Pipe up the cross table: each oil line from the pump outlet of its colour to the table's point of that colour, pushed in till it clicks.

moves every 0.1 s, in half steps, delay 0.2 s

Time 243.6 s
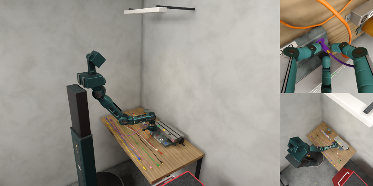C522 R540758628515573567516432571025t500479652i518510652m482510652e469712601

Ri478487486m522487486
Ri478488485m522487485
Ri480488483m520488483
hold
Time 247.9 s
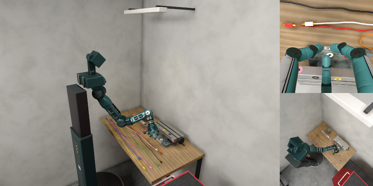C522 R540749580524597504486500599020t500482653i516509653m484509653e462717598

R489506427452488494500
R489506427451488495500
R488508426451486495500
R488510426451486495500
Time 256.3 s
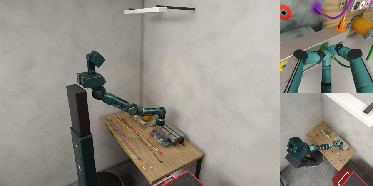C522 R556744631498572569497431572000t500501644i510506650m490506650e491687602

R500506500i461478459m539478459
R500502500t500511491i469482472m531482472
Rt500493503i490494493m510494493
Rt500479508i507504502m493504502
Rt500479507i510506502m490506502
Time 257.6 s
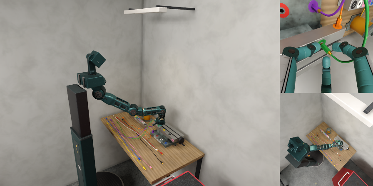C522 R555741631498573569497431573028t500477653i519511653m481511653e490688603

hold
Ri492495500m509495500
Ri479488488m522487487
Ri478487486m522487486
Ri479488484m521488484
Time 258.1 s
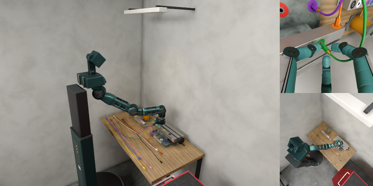C522 R555741631498573569497431573014t500479652i511506650m490506651e490688602

Ri480488483m520488483
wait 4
R500504500
R500510500
R500516500
R500522500
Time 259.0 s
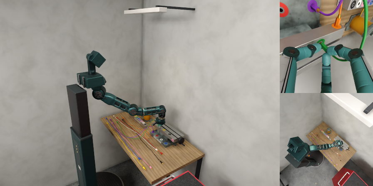C522 R555741631498573569497431572010t500479652i509505648m492505648e490687602

R500528500
R500530500
R498530501
hold
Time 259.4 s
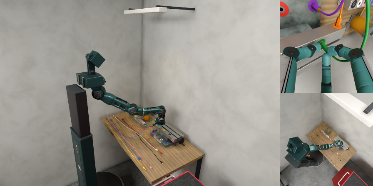C522 R555741631498572570496430572010t500479652i509505648m492504648e491686602

R498528501
hold
R497520500t500501500i501501502m499501501
R497508500i511506506m487507506
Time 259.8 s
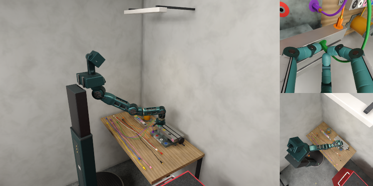C522 R556742631498572570496430572010t500479652i509505647m492504648e491687602

R497496500i513507507m485508507
R501490502i510506505m487508506
Ri502501501m498501501
Ri498499499m503498499
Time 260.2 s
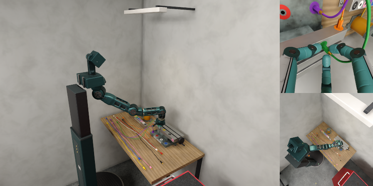C522 R555742631498573569497431573026t500480652i518511653m481511653e490688602

R498494497
R502474483i498499499
R503454465497500500500m501499499
R501444443488498497500
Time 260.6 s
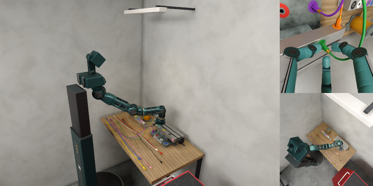C522 R555740630498573569497431573025t500480652i518510653m482511653e490687602

R499448430477494493500
R498468436466490489500
R495496445457490488500
R494514454455490487500
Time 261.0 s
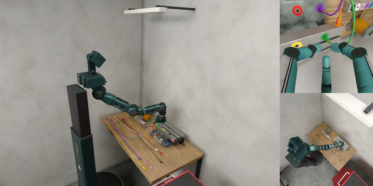C522 R556730618499580559493441580024t500480652i517510653m483510652e490687599

R495520458455490487500
R495522458455488487500
R491524459455488487500
R489526460455490487500
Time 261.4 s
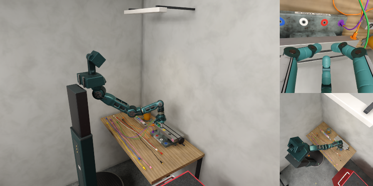C522 R555733607504595530482471594023t500480652i517510653m483510652e486694604

R488528461456490486500
R488526461456490486500
R485526461455488487500
R484526460453488486500
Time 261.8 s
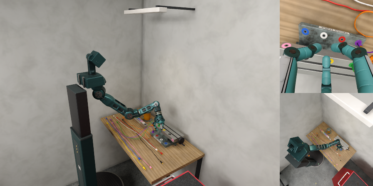C522 R553738597513599499473505596023t500480652i517510653m483510652e477704608

R482526458455488484500
R481526459456488486500
R481528456455488487500
R480532455455488487500
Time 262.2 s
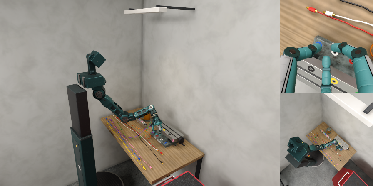C522 R550743587524592468467538586023t500480652i517510653m483510652e465714610

R479536453456486486500
R482550448457486488500
R487560447463488488500
R496558460478492494500
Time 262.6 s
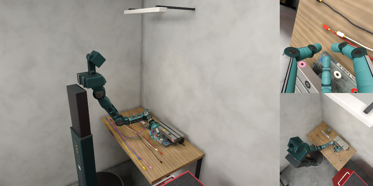C522 R546750577537574444464567565023t500480652i517510653m483510652e453722607

R504546476492496499500
R506526488
hold
hold
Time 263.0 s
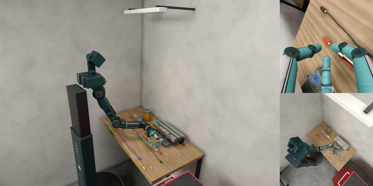C522 R546761569542564436464576553023t500480652i517510653m483510652e451723606

hold
hold
R512506486
R526512472
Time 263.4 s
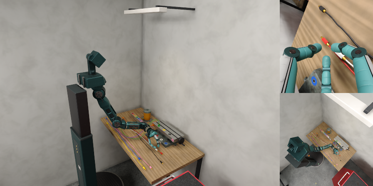C522 R546761569542565436464576553023t500480652i517510653m483510652e451723606

R531514465
R528518468
R522526470500502500500
R517530476
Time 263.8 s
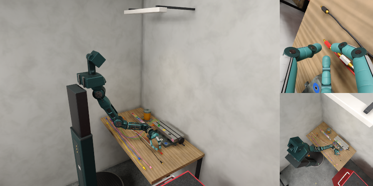C522 R551764563542565436464576554023t500480652i517510653m483510652e458719604

R510526487
R505518496
R500510500
hold
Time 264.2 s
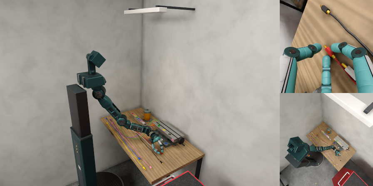C522 R554769559541565436464576554023t500480652i517510653m483510652e465715603

hold
R500504500500500500500
hold
hold
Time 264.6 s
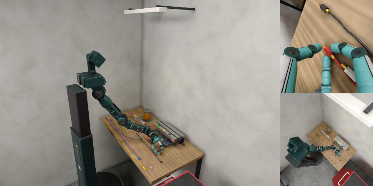C522 R554770559542564436465577554022t500480652i517510652m483510652e466714603

R500506500t500503500i498499500m501499501
R500508500t500505500i496498500m503498500
Rt500505500m503498500
R497508500t500505500i497498500m503498500
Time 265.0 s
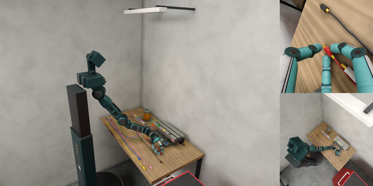C522 R554770559542564436465577554018t500482652i515508652m485508652e467714603

Rt500505500i499499501m501500501
Rt500503498i496498498m503498498
Rt500514492i481489488m518489488
R499504498t500525482i467481471m533481472
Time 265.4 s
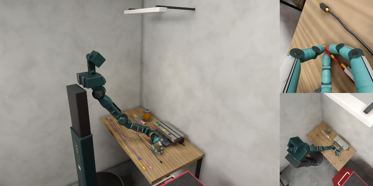C522 R554770559542564436465577554010t500488652i512507652m487507652e467714603

Rt500530475i460477456m540477457
Rt500521482i463479461m537479462
Rt500520483i461478458m538478459
hold
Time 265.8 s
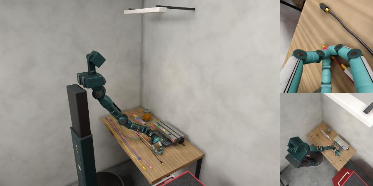C522 R554770559542564436465577554000t500501644i509505650m490506650e467714603

hold
R497500500
R497496500
R500482500
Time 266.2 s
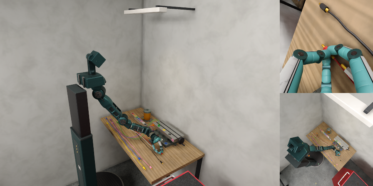C522 R554770559542564436465577554000t500501644i509505650m490506650e466714603

R500464500t500519484
R499448506507504499500
R500434516519512498500
R501440527532516498500
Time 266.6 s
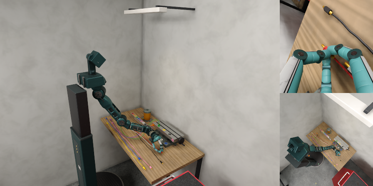C522 R554764559541566437465575556000t500501644i509505650m490506650e462717603

R500460536540518499500
R500476538543520500500
R499480541543522500500
R498482542543522500500
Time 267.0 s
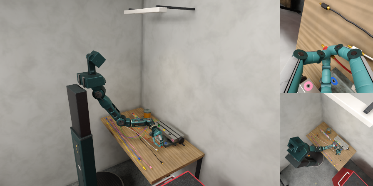C522 R554755567534580451475558578000t500501644i509505650m490506650e463716604

R495484542544520501500
R494486541544520501500
R492488539542520502500
R492490539542520502500
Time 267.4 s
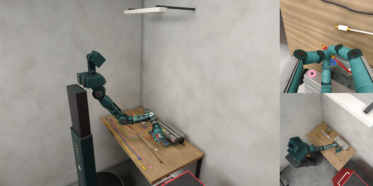C522 R553751576529592475488530595000t500501644i509505650m490506650e469712604

R494490541544520501500
R494490541545520503500
R492490539545518503500
R491490540544518501500
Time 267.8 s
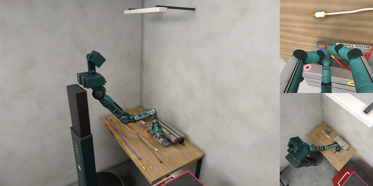C522 R551750586525597501502498600000t500501644i509505650m490506650e472709602

R491492540542518502500
R492494542544520504500
R492494542545520503500
R490498543545518503500
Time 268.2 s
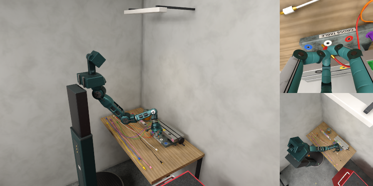C522 R549748595526592528517467593000t500501644i509505650m490506650e474708598

R490502543544518504500
R493516549544518504500
R497536551542518502500
R502546544530512502500
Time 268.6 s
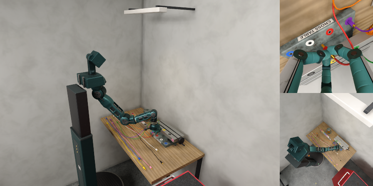C522 R547748606530580553529440574000t500501644i509505650m490506650e472709595

R505546529514504502500
R504534515
hold
R500502500
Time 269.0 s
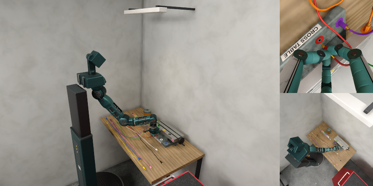C522 R548757613532572562534430563000t500501644i509505650m490506650e470711595

R500500500
hold
R501502502503502498500
R502508503506502495500
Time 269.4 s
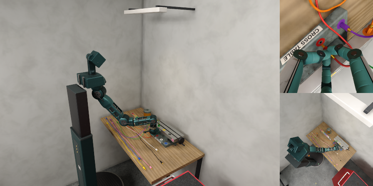C522 R548758613532572562534431564000t500501644i509505650m490506650e470711595

R501512502
R501510502
R500510500
R500508500
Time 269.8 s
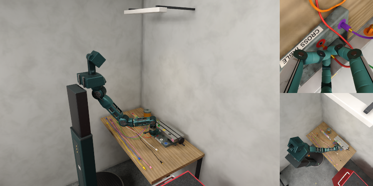C522 R549759613534569563533428561000t500501644i509505650m490506650e469712595

R500508500
R500510500
R500514500
R500518500501500502500
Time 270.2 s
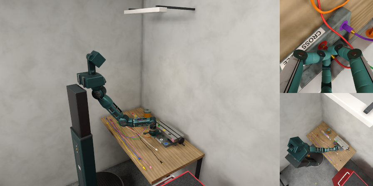C522 R549761614534569563532428561000t500501644i509505650m490506650e469712595

R500516500
hold
R498514501498500501500
hold
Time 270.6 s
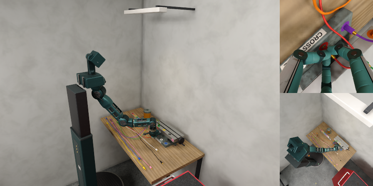C522 R549762614534568564532427560000t500501644i509505650m490506650e469711594

R500512500
R500508500t500514488i465480465m535480466
R500504500t500500499i481489485m519489486
R500502500t500483507i502501500m498501500
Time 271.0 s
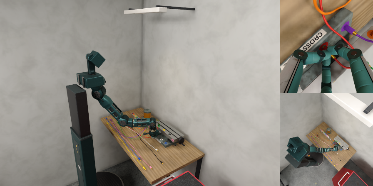C522 R549762614534568564532427561000t500501644i509505650m490506650e469712594

Rt500478509i509505503m491505503
Ri511506503m489506503
Rt500491503i511506503m490506503
R498496501t500491503i504502501m496502501
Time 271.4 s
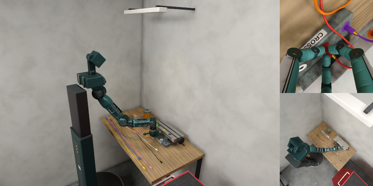C522 R549762613534569564532427561017t500486650i516509652m484509652e469712595

R498490501t500491503m501500500
R500484500t500491503i498499500
R500484500t500493502
R500486500t500497501
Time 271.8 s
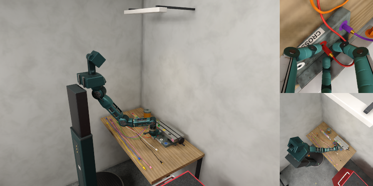C522 R549760614534569564533428561028t500477653i520511653m481511653e469712595

Rt500502499
Rt500504499i500500499
hold
Ri498499500m501499500
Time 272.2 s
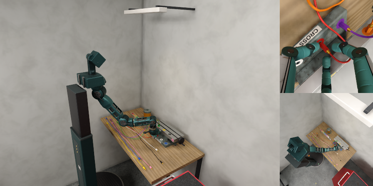C522 R548758614534569564533428561027t500477653i519511653m482511652e469712595

Ri482490493m518489493
Ri478487487m522487487
Ri478488486m522488486
Ri480488484m520488484
Ri480488484m520488484
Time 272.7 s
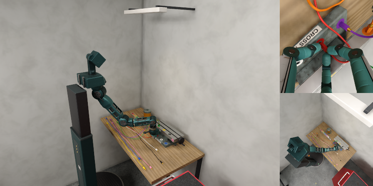C522 R549758614534569564533428561010t500478653i508504648m492505649e469712595

Ri480488483
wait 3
R499506498
R499512498
R499518498
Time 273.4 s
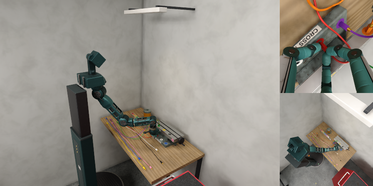C522 R549758614534569564532427561009t500478653i508504648m493504648e469712595

R499522498
R499528498
R498530501
R497524500
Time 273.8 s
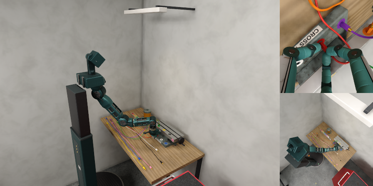C522 R549759614535568565531427560009t500478653i508504648m493504648e469711594

hold
hold
R497510500t500502500i511507505m488507505
R497498500i513508506m486508506
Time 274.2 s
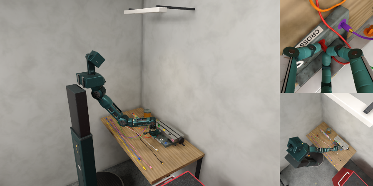C522 R549760614535568565531426560009t500478653i508504648m493504648e469712594

R500494500i515509507m484509506
Ri506503503m493504503
Ri499499500m501500500
R496494498m504498499
